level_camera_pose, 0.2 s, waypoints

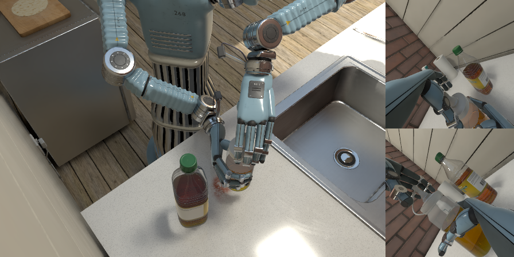R 129 777 461, 94 0 -35, -35 0 -94, 67, tips 16 40 128, 25 123 127, 6 123 127, -11 127 123, -28 139 106. L 102 661 466, 0 100 1, 15 -1 99, 99, tips 16 -31 128, 25 -146 128, 6 -147 128, -11 -147 122, -28 -150 106. Camera 867, -2 80 60, 100 3 0
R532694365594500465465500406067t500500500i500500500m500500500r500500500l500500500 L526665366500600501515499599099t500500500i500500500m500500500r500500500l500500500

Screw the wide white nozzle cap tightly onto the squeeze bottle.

R532694365594500465465500406052t500509501i499489499m500494499r500498500l501500500 L525665365500600500449500586100t500500501
